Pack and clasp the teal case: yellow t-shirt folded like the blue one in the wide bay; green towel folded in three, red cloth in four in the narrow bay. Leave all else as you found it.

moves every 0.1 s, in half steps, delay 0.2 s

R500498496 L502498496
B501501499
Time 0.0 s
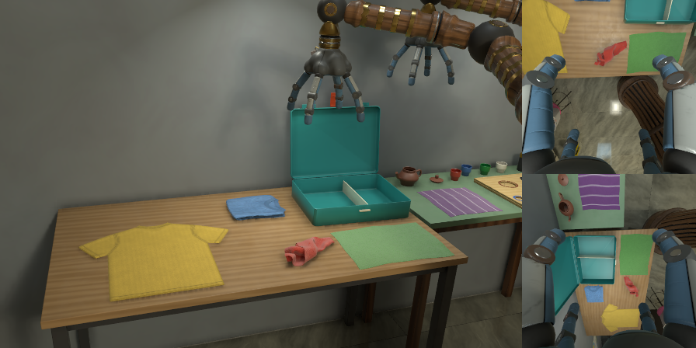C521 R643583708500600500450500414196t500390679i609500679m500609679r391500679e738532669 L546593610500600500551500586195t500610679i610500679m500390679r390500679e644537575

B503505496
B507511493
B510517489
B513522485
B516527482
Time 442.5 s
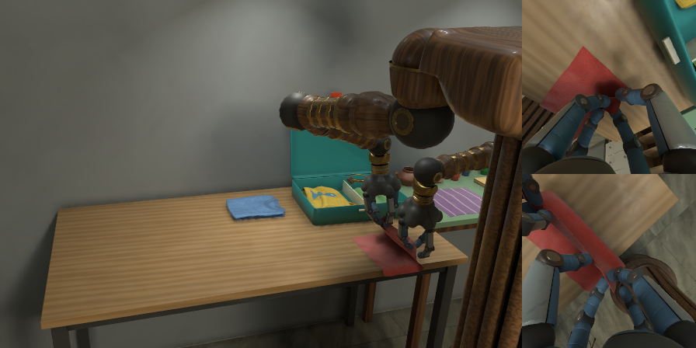C521 R624699606508597524530520407078t500445679i509499678m500543679r490499678e709620635 L609701653516598494472511595039t500530679i510500678m501471680r491499678e523591594

R478506491504502486500e428484510 L478504491504498486500
R478506491504502486500e428486506 L478504491504498486500
R476508491504500486500e428486504 L480504493504498486500
R478510491504500486500e428486500 L480508493504500486500
R478510491504502486500e430486498 L480510493504500486500
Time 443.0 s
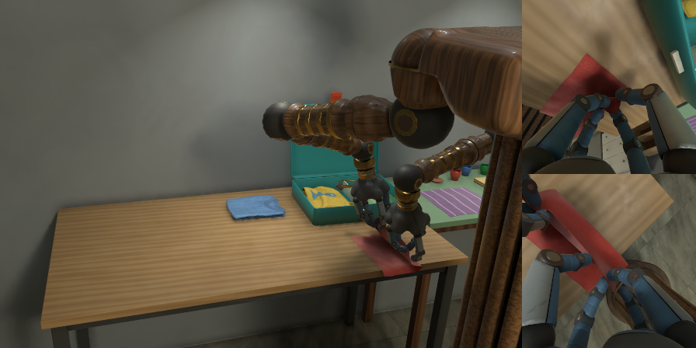C521 R618701604521594527531520407078t500445679i509499678m500543679r490499678e688616637 L604703651530595498472510596039t500530679i510500678m501471680r491499678e512597584

R476512491504502486500e426480496 L478510493504498486500
R476514491504502486500e420474494 L480512493504498484500
R478516491504502486500e422470494 L478512493504500484500
R478518491504500488500e424470490 L480514493504500486500
R480518493502500488500e432476486 L482514494506498488500
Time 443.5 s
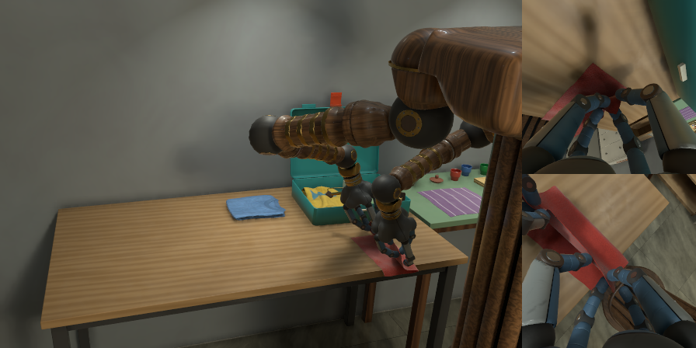C521 R612705602535588531532520408078t500445679i509499678m500543679r490499678e667610635 L598706650543590502473510596039t500530679i510500678m501471680r490499678e504605573

R484516494500502488500e444486484 L486514494506498490500
R486516494500502490500e458500483 L488512494506498492500
R488514494500502492500 L490512496506498492500
R490514496500502494500 L492510496506498492500
R490512496500502494500 L492510496506498494500
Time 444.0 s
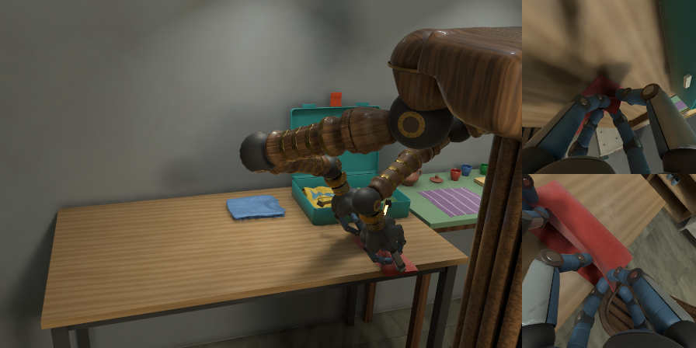C521 R607710601545583533533518408078t500445679i509499678m500543679r490499678e652608631 L594710648552585507473508596039t500530679i510500678m501471680r490499678e500612563

R492510496500500494500 L494508496504498496500
R496508496500500496500 L496506496504498498500
R500504498 L498504498502500498500
hold
hold
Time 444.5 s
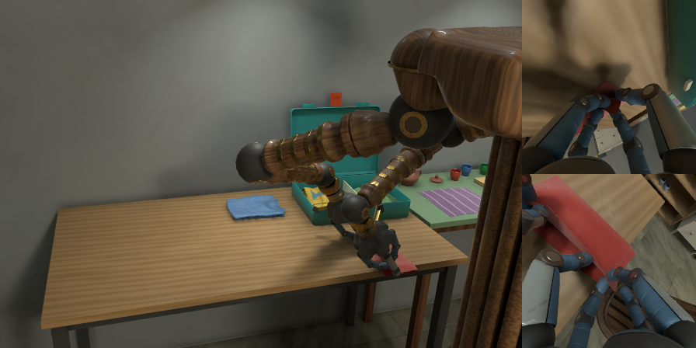C521 R604713600550580532533516407078t500445679i509499678m500543679r490499678e648610627 L592712647556582512473505596040t500530679i510500678m501471680r490499678e499616558

hold
L502498498i503500501r496501501
Lr493501501
Lr493501501
Lr493500501
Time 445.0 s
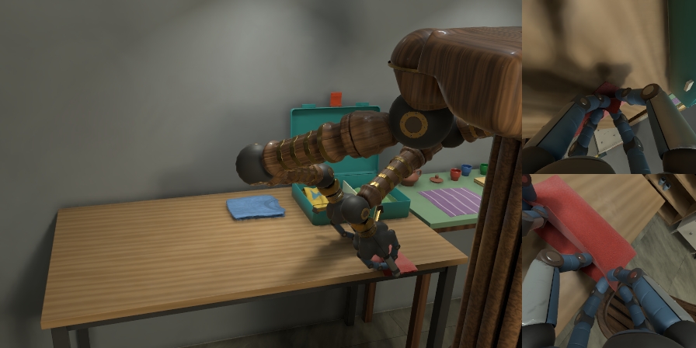C521 R604713600550581532533516407078t500445679i509499678m500543679r490500678e648610627 L592712648556582511473505596039t500530679i511500678m500472679r488500678e499616558

Lr493500500
Lr493500500
Lr493500500
Lr493500500
Lr493500500
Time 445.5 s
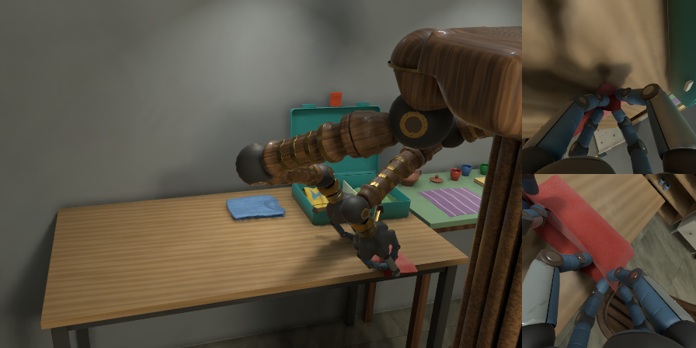C521 R604713600550581532533516407078t500445679i509500678m500543679r490500678e648610627 L592713648556582512473505596038t500530679i512500679m500472679r477500679e499616558

Lr492500500
hold
hold
hold
hold
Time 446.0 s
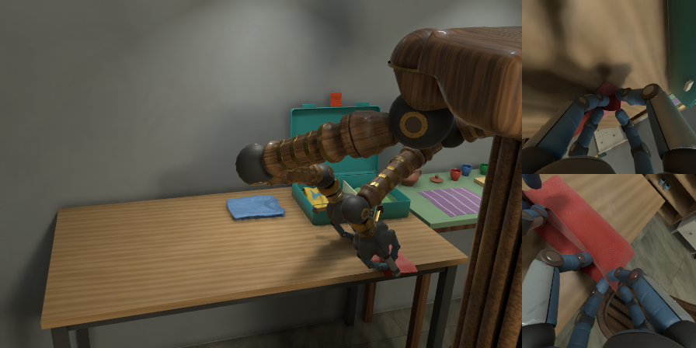C521 R604713600550581532533516407078t500445679i509500678m500543679r490500678e648610627 L592713648556582511473505596038t500530679i512500679m500472679r468500679e499616558

L504500498
L506500498
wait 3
Ri507500501r498500501
hold
Ri507500501 L502498500
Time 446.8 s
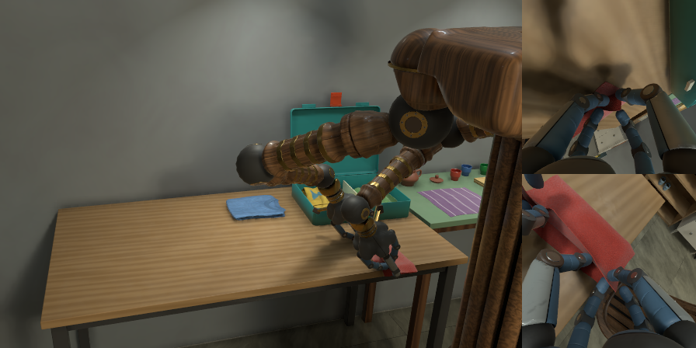C521 R604713600550581532533516407078t500445679i510500678m500543679r490500678e648610627 L592713647556582511473505596038t500530679i512500679m500472679r468500679e499616558

Ri507500501
Ri507500500
Ri507500500 L502498498
Ri507500500
Ri507500500
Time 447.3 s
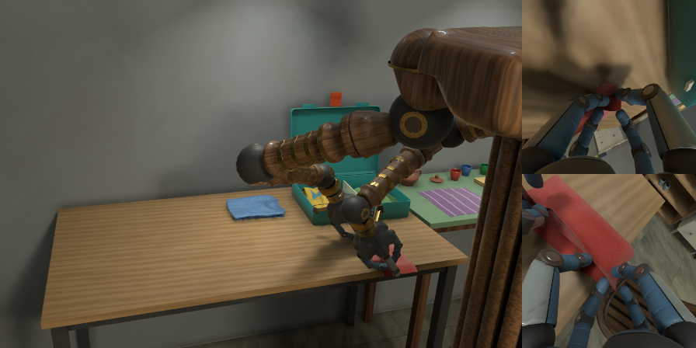C521 R604713600550581532533516407078t500445679i521500678m500543679r488500679e648610627 L592713648556582511473505596038t500530679i512500679m500472679r468500679e499616558

Ri508500501
Ri507500501
hold
hold
hold
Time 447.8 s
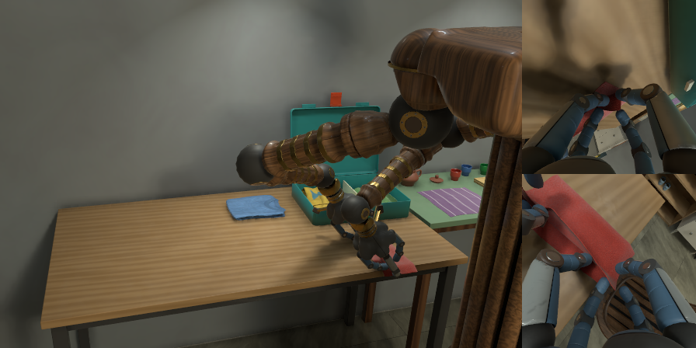C521 R604713600550581532533516407078t500445679i531500679m500543679r488500679e648610627 L592713648556582511473505596038t500530679i512500679m500472679r468500679e499616558

hold
R500500498
hold
hold
R502498498
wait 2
R496498498 L498498498
R492498496 L492498496
R486498494e480494491 L486498494
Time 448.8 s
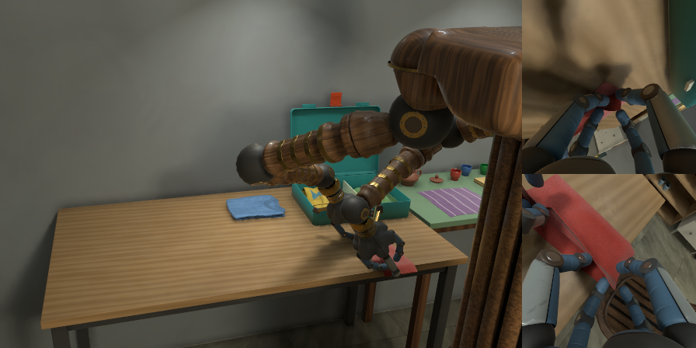C521 R604713600550581532533516407078t500445679i532500679m500543679r488500679e647610627 L592713648556582511473505596038t500530679i512500679m500472679r468500679e499616558

R482498494e472484491 L482496492
R478498491e464476489 L478496491
R476496491e466484487 L476496491
R474492489 L472492489
R472488489 L472490489
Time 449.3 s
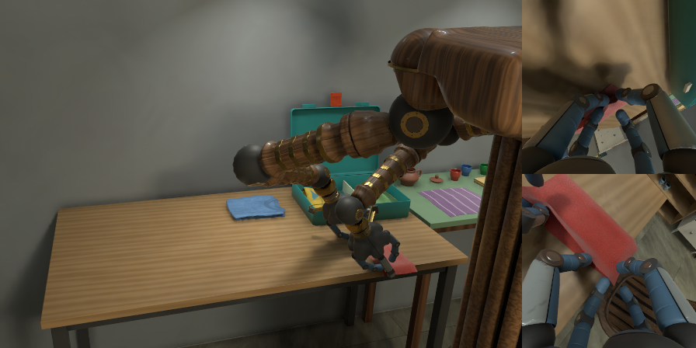C521 R598713598550580532533516407078t500445679i532500679m500543679r488500679e640606624 L586712646556582512473505596038t500530679i512500679m500472679r468500679e496616555

R474482489 L474486489
R478480489 L474482487e487498480
R486480494 L476480489500500502500
R496478494500500504500 L480480489500500504500
R502476496502498506500 L486478490500500506500
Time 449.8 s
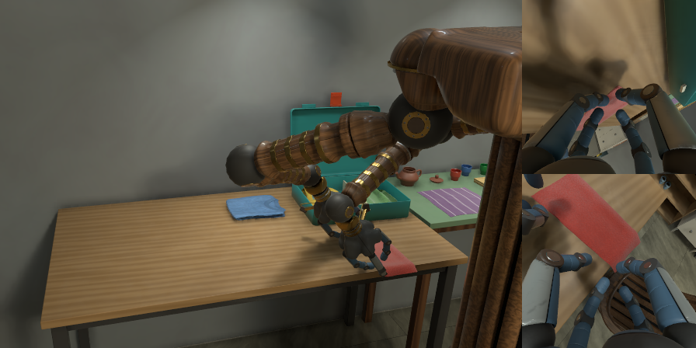C521 R591709596550581532533516407078t500445679i532500679m500543679r488500679e635604622 L579709643556582512473505596038t500530679i512500679m500472679r468500679e492614549

R504476496502498506500 L488476492500500506500
R504476496502498508500 L486474492500500506500
R504474496502498508500 L484474490500500508500
R506472496502498506500 L486472488500500508500
R506470494500500506500 L488470490500500506500
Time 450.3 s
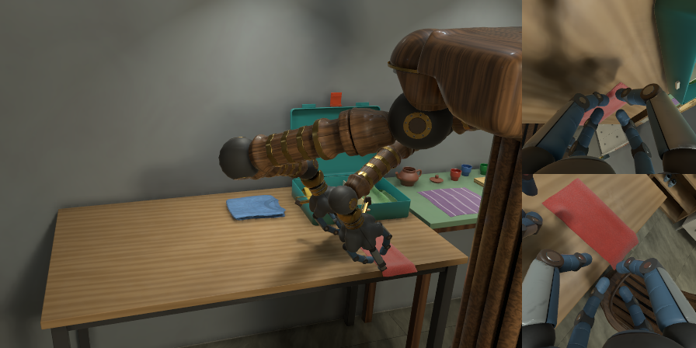C521 R591703595544583534534520408078t500445679i532500679m500543679r488500679e638600625 L574703641552585512472503596038t500530679i512500679m500472679r468500679e487606548

R506470494500500508500e504466512 L490470490500500506500
R508468496502498508500e496448512 L492468490500500508500
R508468496502498506500e498456510 L494466488500500508500
R508466494502500506500 L494464488500500506500
R508466494500498506500 L494464492500498506500
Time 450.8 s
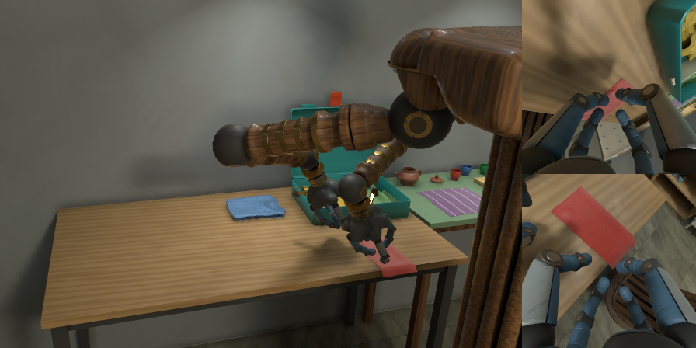C521 R592695594538586536534523409078t500445679i532500679m500543679r488500679e639590629 L570695638546588512472501596038t500530679i512500679m500472679r468500679e484597547

R510466496500498506500 L498466492498500506500
R510470498502500506500 L500468492498500506500
R510476496502500504500 L502474492500500506500
R508480496 L502478494
R506484498500500502500 L502482494500500502500
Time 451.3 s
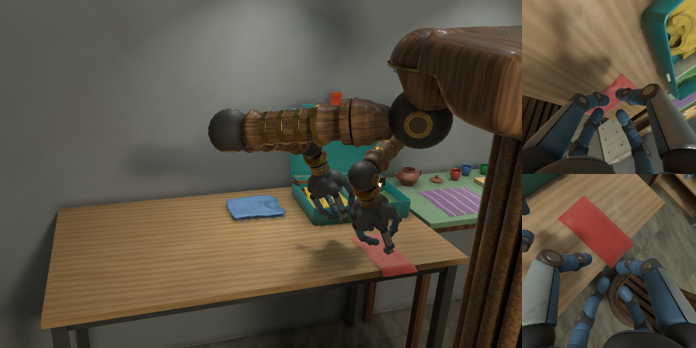C521 R594686593532587537533526409078t500445679i532500679m500543679r488500679e642584632 L568686636540591512471500596038t500530679i512500679m500472679r468500679e482588547

R504490498
hold
L504498500
hold
hold
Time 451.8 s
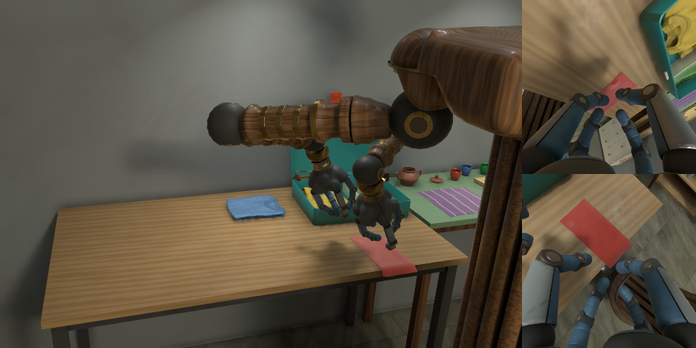C521 R594684593531588537533526409078t500445679i532500679m500543679r488500679e643583633 L568684635539591512471500596038t500530679i512500679m500472679r468500679e482587547

hold
Rt500503500i493500500m500493501r493500501
hold
Ri493500500m500493501r493500501
Ri493500500m500493501r493500500
Ri493500500m500493501r493500500
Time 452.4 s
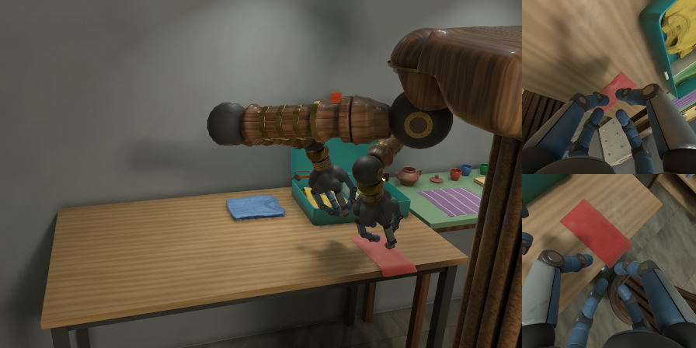C521 R594684593531588537533526409069t500448679i525500679m500536680r482500680e643583633 L568684635539591512471500596038t500530679i512500679m500472679r468500679e482587547

Ri493500500m500493501r493500500
Ri493500499m500491499r493500500
Ri493500499m500490498r493500500
Ri494500499m500491498r493500499
Rr493500499
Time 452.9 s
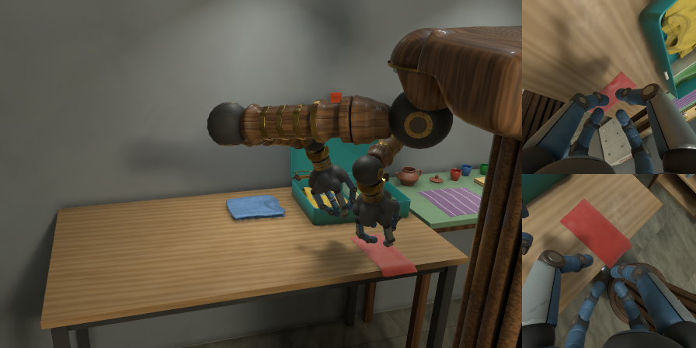C521 R594684593531588537533526409058t500448679i516500679m500525680r473500679e643583633 L568684635539591512471500596038t500530679i512500679m500472679r468500679e482587547

Rr492500500
hold
hold
R508498502500500504500
R514498508500502506500
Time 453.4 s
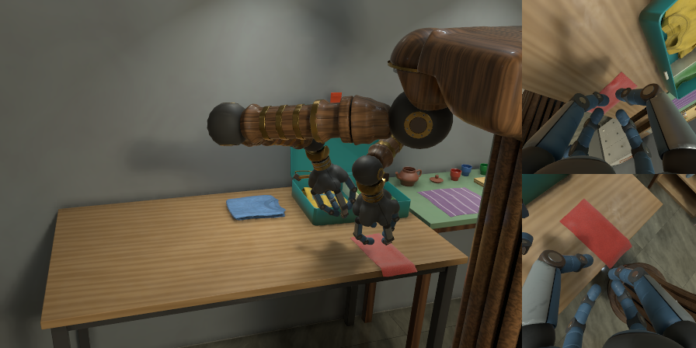C521 R594684593531588537533526409052t500448679i512500679m500520679r463500679e643583633 L568684635539591512471500596038t500530679i512500679m500472679r468500679e482587547

R520500513502504508500
R524500517502506512500
R529498521500508514500
R533500525500508516500
R535500527500508518500
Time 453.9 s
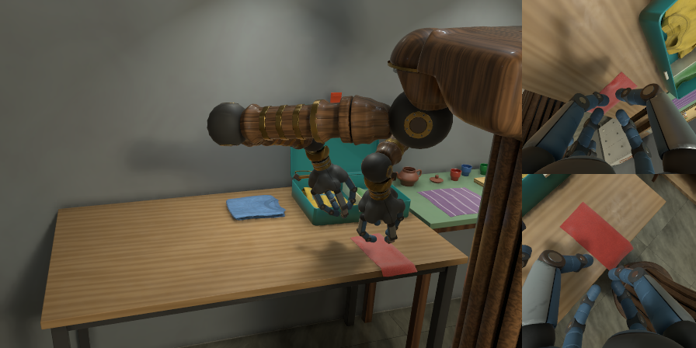C521 R599684597524590536526529408052t500448679i512500679m500520679r463500679e653582638 L568684635539591512471500596038t500530679i512500679m500472679r468500679e482587547

R537500531500510518500
R535500533501510520500
R533500533501510520500
R533500533499510520500
R533502533499510520500
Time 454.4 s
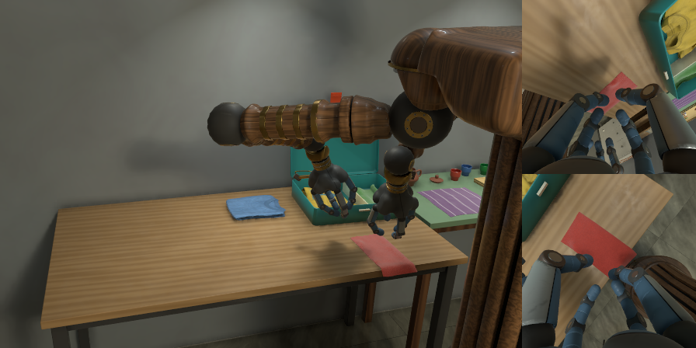C521 R608684607509594534511533406052t500448679i512500679m500520679r463500679e673580645 L568684635539591512471500596038t500530679i512500679m500472679r468500679e482587547

R531502533499510520500
R529502533499510520500
R527502535502510518500
R527502535502510518500
R525502535499510520500
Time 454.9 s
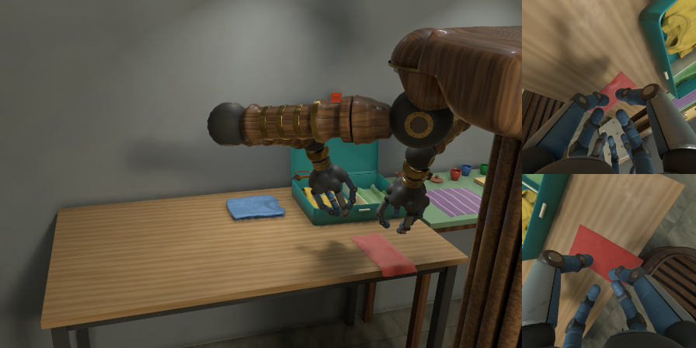C521 R615685616497594533497533406052t500448679i512500679m500520679r463500679e697581648 L569684635539591512471500596038t500530679i512500679m500472679r468500679e482587547

R523502535497510522500
R523502537497510520500
R521502537497508520500
R519504537497508520500e585506482
R519504539497510520500e579510478
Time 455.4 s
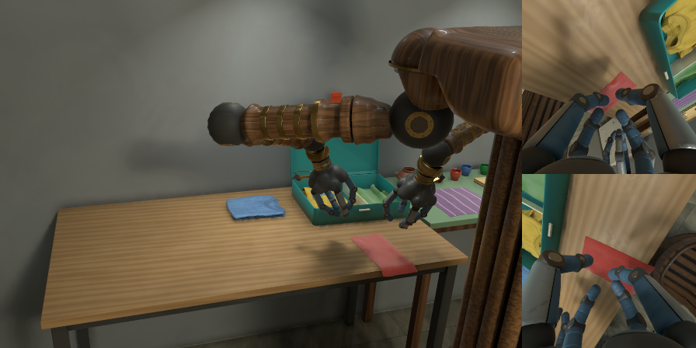C521 R620686627482593532482529406052t500448679i512500679m500520679r463500679e720583645 L569684635539591512471500596038t500530679i512500679m500472679r468500679e482587547

R519504539497510520500e577514474
R519504539497510522500e575516470
R517504538497510522500e571514470
R515504540497508520500
R511504538498508518500
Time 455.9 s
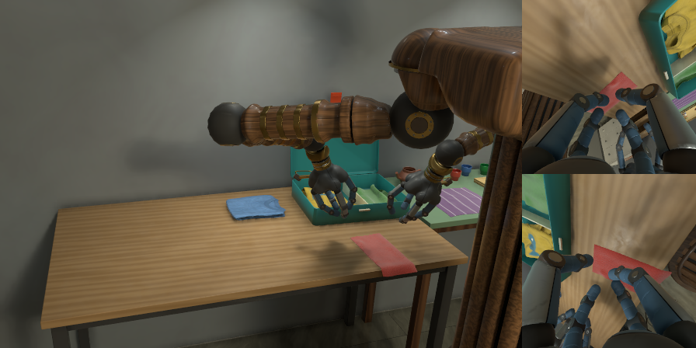C521 R624687638468589531468521408052t500448679i512500679m500520679r463500679e741586638 L569684635539591512471500596038t500530679i512500679m500472679r468500679e482587547

R509504534498508518500
R507504528498508516500
R505502524500506512500
R504502518500504510500e516508488
R504502512500504508500
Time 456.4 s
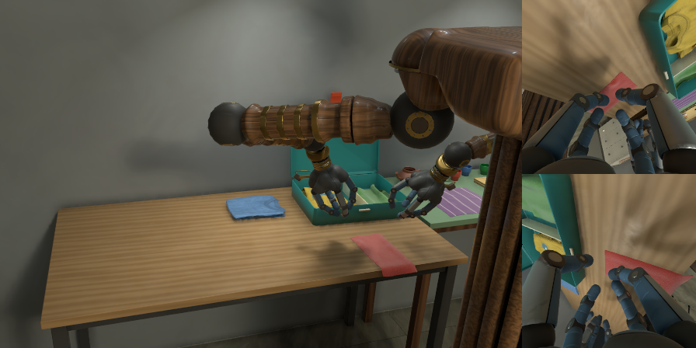C521 R625689647457584532460513410052t500448679i512500679m500520679r463500679e753592631 L569684635539591512471500596038t500530679i512500679m500472679r468500679e482587547

R502500506
hold
hold
hold
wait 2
R500498496
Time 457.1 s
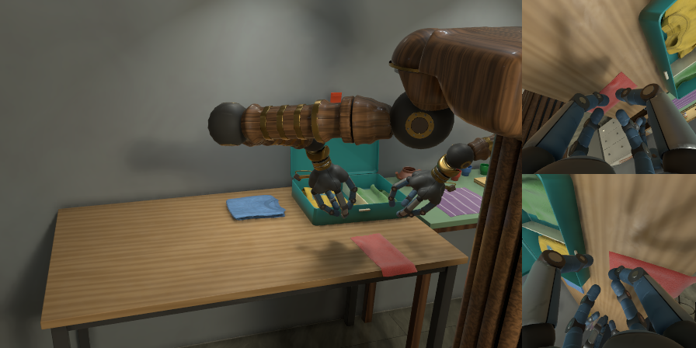C521 R626689649454583532457512410052t500448679i512500679m500520679r463500679e755593629 L569684635539591512471500596038t500530679i512500679m500472679r468500679e482587547

hold
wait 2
Lt500513500m500508500r495500500
hold
Lt500514500
Lt500512500
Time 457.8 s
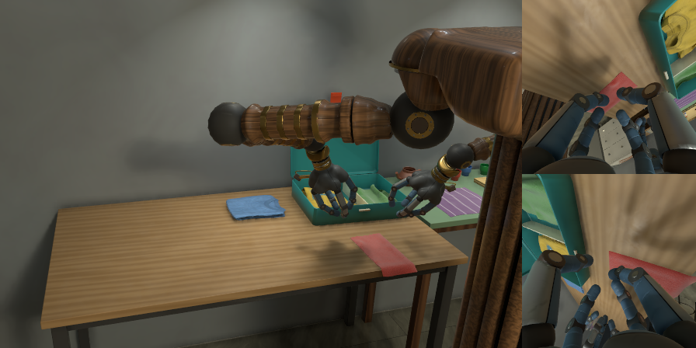C521 R626689649454583532458512410052t500448679i512500679m500520679r463500679e755593629 L569684635539591512471500596043t500540679i512500679m500477680r465500678e482587547

Lt500509500
hold
hold
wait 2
B497500500
B488500500
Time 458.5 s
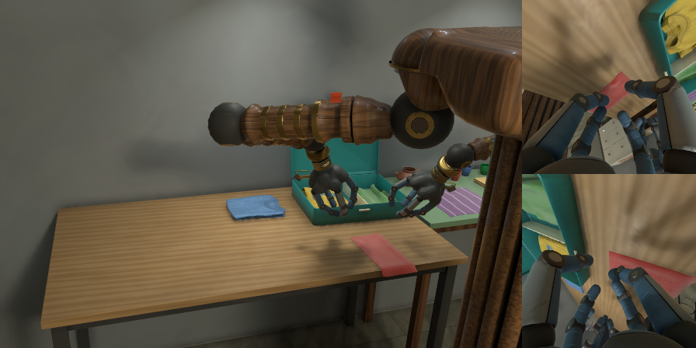C521 R626689649454583532458512410052t500448679i512500679m500520679r463500679e755593629 L569684635539591512471500596052t500552679i512500679m500480679r463500679e482587547

B476500500
B464500500
B453500500
B445500500
B440500500
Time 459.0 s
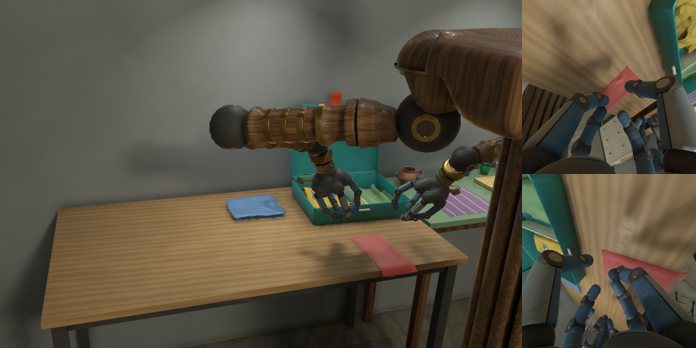C521 R629689638454583532458511410052t500448679i512500679m500520679r463500679e760593615 L572684624539591512471500596052t500552679i512500679m500480679r463500679e486586532

B438500501
B438500501
B440500500
B445500500
B452500500
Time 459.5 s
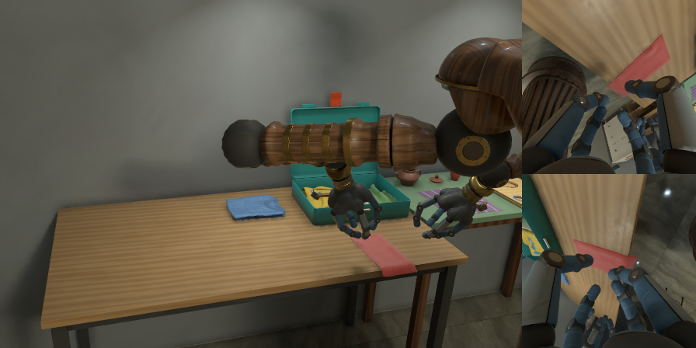C521 R639689605454583532458512410052t500448679i512500679m500520679r463500679e769593582 L582684591539591512471500596052t500552679i512500679m500480679r463500679e496587500

B461500500
B471500500
B484500500
hold
hold
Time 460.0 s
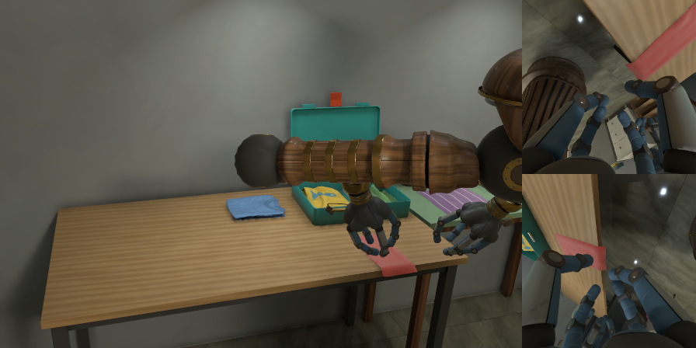C521 R645689583454583533458512410052t500448679i512500679m500520679r463500679e774593564 L588683569539591512471500596052t500552679i512500679m500480679r463500679e502587482

hold
hold
R502494492
hold
hold
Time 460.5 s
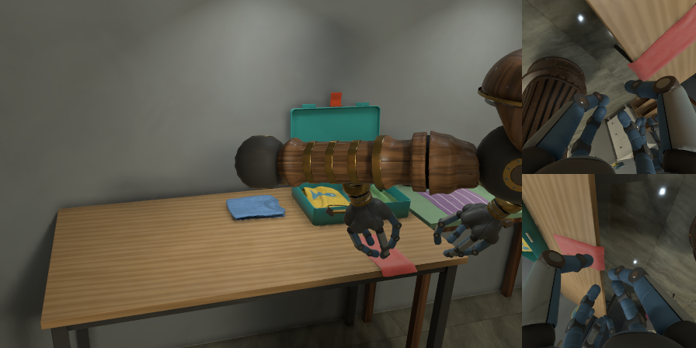C521 R645689584454583532458511410052t500448679i512500679m500520679r463500679e774593564 L588684570539591512471500596052t500552679i512500679m500480679r463500679e501587482

hold
hold
hold
hold
R502498496
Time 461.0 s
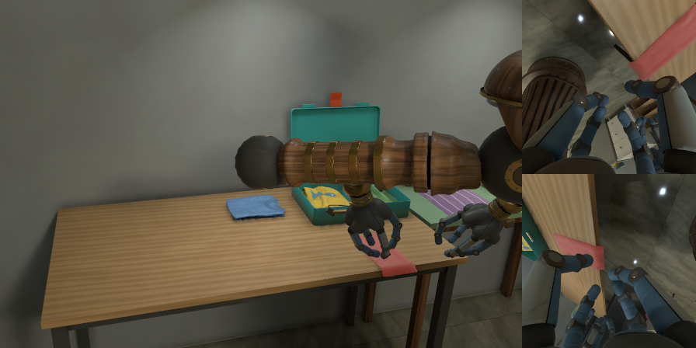C521 R645689584454583532458512410052t500448679i512500679m500520679r463500679e774593564 L588684570539591512471500596052t500552679i512500679m500480679r463500679e501587482

R500502492500498500500
R500504490498496500500e498504500
R498506486496494500500e500506498
R498508482494494500500e502506498
R499510478494492502500e502508496
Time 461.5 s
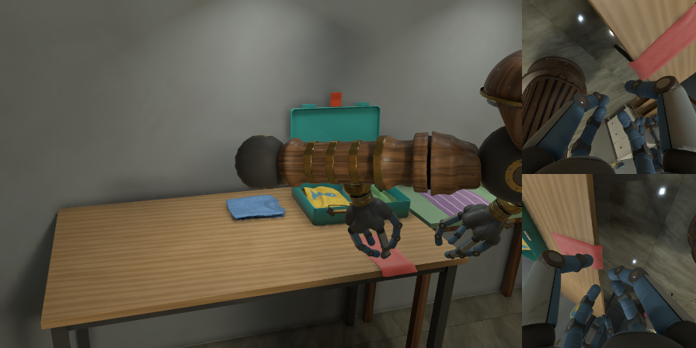C521 R645690583454583530459511409052t500448679i512500679m500520679r463500679e775594564 L588684570539591512471500596052t500552679i512500679m500480679r463500679e501587482

R497510474494490502500e504512494
R497510472494490502500e504516492
R495512468492488504500e504516492
R493512464492486504500e504516492
R491510462492486506500e502516492
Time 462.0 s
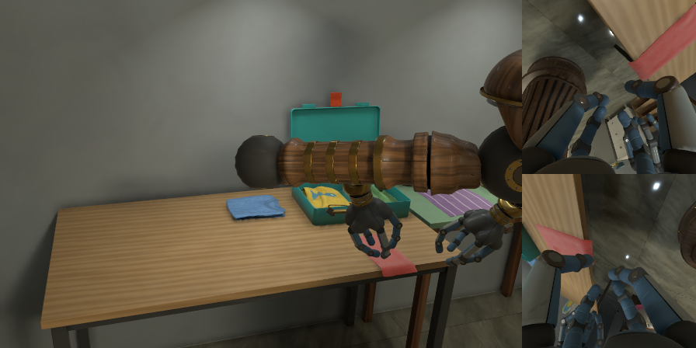C521 R644693576451584521467505406052t500448679i512500679m500520679r463500679e777598561 L588684570539591512471500596052t500552679i512500679m500480679r463500679e501587482

R489508462490484508500e506520488
R489508460490484510500e508520486
R485504458492484512500e506522486
R483500458492484514500e506522486
R481498457492484516500e506524484
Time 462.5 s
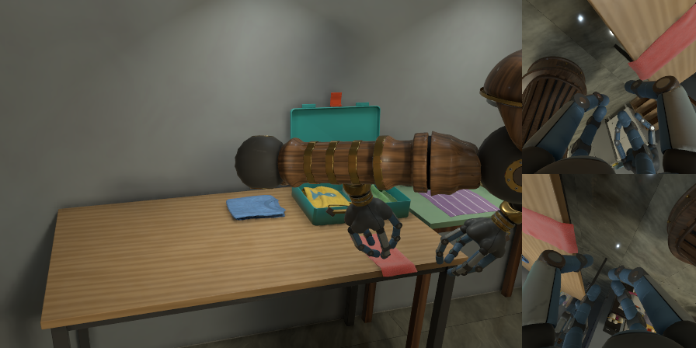C521 R641696565443582506482495402052t500448679i512500679m500520679r463500679e779604557 L588684570539591512471500596052t500552679i512500679m500480679r463500679e501587482

R479494459494484518500e506526482
R477490463495484520500e506526482
R475486465497486522500e506526482
R473482471497490524500e507528480
R473478475499492526500e507530476
